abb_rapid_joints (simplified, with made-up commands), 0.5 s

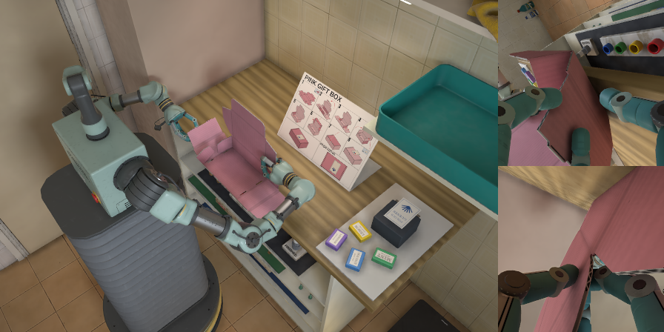R joints 33 30 -22 69 144 -97 -140, 533 -140 902, 5 98 -20, -99 7 9, 0, tips 0 -10 144, 3 3 141, -7 4 143. L joints 15 51 -22 107 125 -79 -41, 407 189 874, 9 -83 -54, -5 54 -84, 40, tips 0 28 147, 24 -14 147, -25 -14 147. Torso joints 385. Base. Camera -184 -1024 2191, 38 53 -76, 77 -63 -5
T_ROB_R: MoveAbsJ [33.4,29.9,-22.3,68.8,143.8,-96.8,-139.7], v10, fine, tool0;
T_ROB_R: g_MoveTo 0.0;
T_ROB_R: Set_thumb [0.0,-10.2,144.0];
T_ROB_R: Set_index [3.1,3.3,141.2];
T_ROB_R: Set_middle [-7.0,3.9,142.9];
T_ROB_L: MoveAbsJ [14.6,50.9,-22.4,107.4,124.6,-79.4,-41.2], v10, fine, tool0;
T_ROB_L: g_MoveTo 40.2;
T_ROB_L: Set_thumb [0.0,28.0,146.8];
T_ROB_L: Set_index [24.2,-14.0,147.0];
T_ROB_L: Set_middle [-24.6,-14.2,146.5];
Set_torso [385.2];
Set_base [0.0,0.0,0.0];

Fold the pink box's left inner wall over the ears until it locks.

T_ROB_R: MoveAbsJ [33.0,29.8,-22.6,68.3,143.2,-97.0,-139.8], v20, fine, tool0;
T_ROB_R: g_MoveTo 6.8;
T_ROB_R: Set_thumb [0.0,6.4,133.8];
T_ROB_R: Set_index [-11.8,-6.8,128.9];
T_ROB_R: Set_middle [12.6,-6.9,128.3];
T_ROB_L: MoveAbsJ [30.0,47.0,-33.4,115.1,115.5,-85.0,-19.2], v150, fine, tool0;
T_ROB_L: g_MoveTo 57.3;
T_ROB_L: Set_thumb [0.0,34.5,146.8];
T_ROB_L: Set_index [31.6,-18.1,146.1];
T_ROB_L: Set_middle [-33.9,-20.5,146.3];
